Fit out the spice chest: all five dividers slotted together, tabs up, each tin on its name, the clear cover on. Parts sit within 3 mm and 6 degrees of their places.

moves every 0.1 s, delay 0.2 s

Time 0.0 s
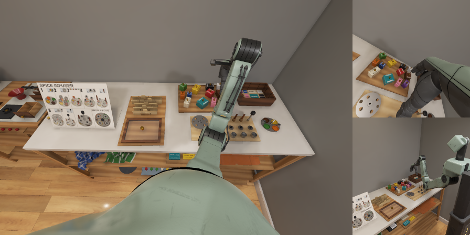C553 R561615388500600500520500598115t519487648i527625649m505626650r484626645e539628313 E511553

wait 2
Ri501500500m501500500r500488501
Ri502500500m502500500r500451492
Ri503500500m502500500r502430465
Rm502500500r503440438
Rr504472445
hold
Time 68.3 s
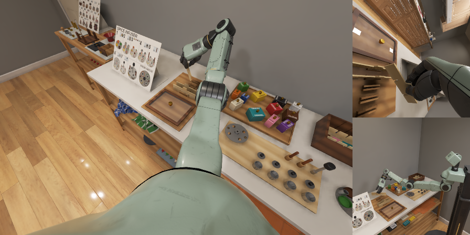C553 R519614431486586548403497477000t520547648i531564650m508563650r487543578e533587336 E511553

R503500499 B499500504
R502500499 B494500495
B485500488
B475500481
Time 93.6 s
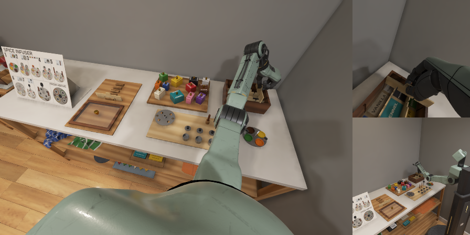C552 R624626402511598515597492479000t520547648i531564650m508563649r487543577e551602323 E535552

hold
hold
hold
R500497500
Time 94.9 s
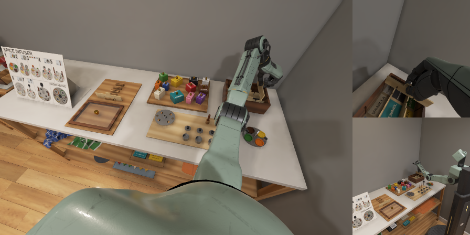C552 R624620402512598515597492478000t520547648i531564650m508563650r487543577e551599324 E535552

hold
hold
hold
R499504501498500500500
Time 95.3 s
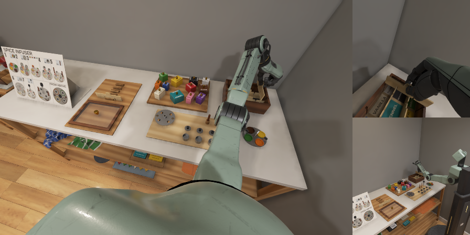C552 R624621403511598515597492478000t520547648i531564650m508563650r487543577e551599325 E535552

R498508501497499500500
R498507501498499500500
R500505501499500500500
R501502500499501500500
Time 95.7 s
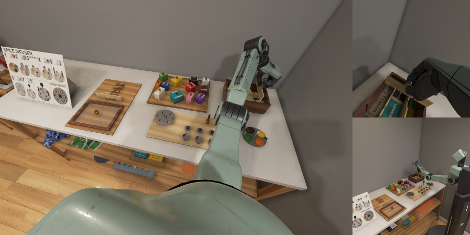C552 R623623403511599512597491479000t520547648i531564650m508563650r487543577e551599325 E535552

R502500499
R502500499500502500500
R503500499
R502501498501502499500
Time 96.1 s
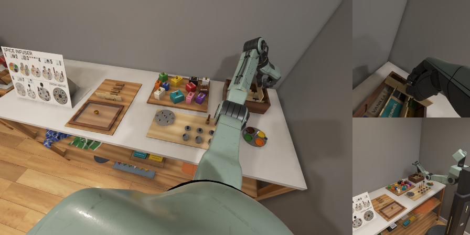C552 R624624403511599512597491478000t520547648i531564650m508563650r487543577e551598325 E535552

R500502498501501499500
R498503499501498500500
R498502500501496500500
R500502500501497499500
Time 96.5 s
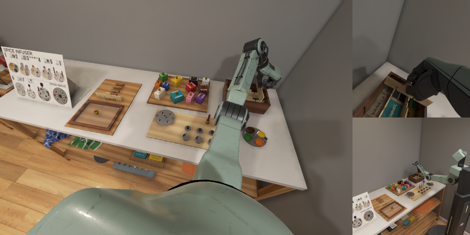C552 R624625402512598513597491478000t520547648i531564650m508563650r487543577e551600325 E535552

R500502501501499500500
R499501501501502500500
R498500501501503500500
R497500501501503500500
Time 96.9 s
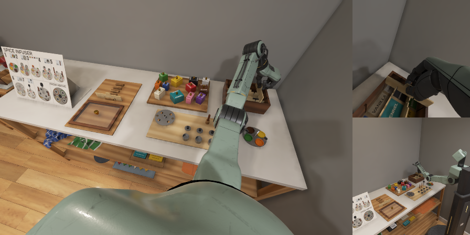C552 R624625402513598514597491478000t520547648i531564650m508563650r487543577e551602324 E535552

R497500501501503500500
hold
R500500500500500500500
R502500500500497500500
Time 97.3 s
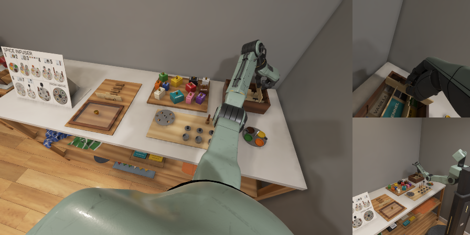C552 R623625403513598515596491475000t519547648i531564649m508564650r487543577e550601325 E535552

R503501499500496500500
R503501499500495500500
R503500499501496500500
hold
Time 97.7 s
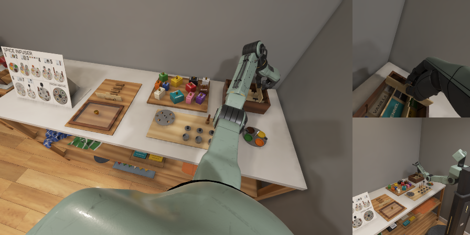C552 R624626403512598515598491480000t520547648i531564650m508563650r487543577e551603323 E535552

R500501500
R498503499500502500500
R498504498500503500500
hold
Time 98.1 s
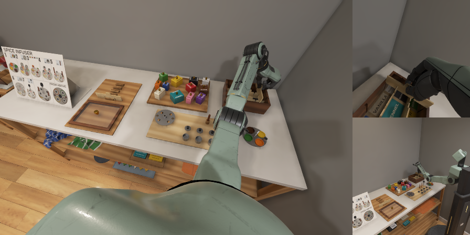C552 R624626402512598516598491480000t520547648i531564650m508563650r487543577e551604323 E535552

R499500500
hold
hold
R500503500
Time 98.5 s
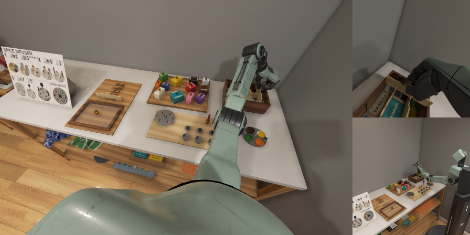C552 R624627402513598516597491479000t520547648i531564650m508563650r487543577e550604323 E535552

R500506501
R500511501
R500515500
R500517500
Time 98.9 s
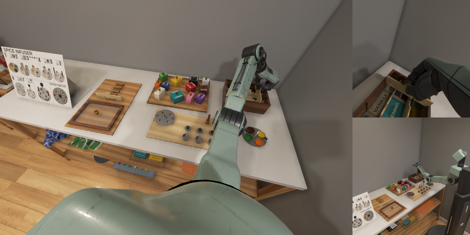C552 R624630402512598516597491479000t520547648i531564650m508563650r487543577e550605323 E535552

R500517500
R500517500
R500516500
R500513500
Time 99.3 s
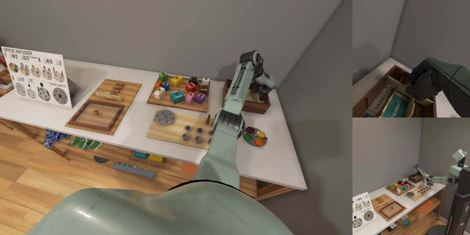C552 R624637402512598516597491479000t520547648i531564650m508563650r487543577e550608321 E535552

R500510499
R500507500
R500504500
R500502500
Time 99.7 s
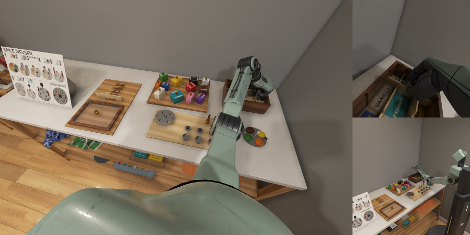C552 R624642402512598516597491479000t520547648i531564650m508563650r487543577e549610321 E535552

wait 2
Rt501513496i498493498m499493497r500499501
R500501500t499500500i500499500m500499500r500500501
R500499500t500499500i500501500m500501500r500500499
R500498500r500501499
R500495500t500500499i500501499m500501499
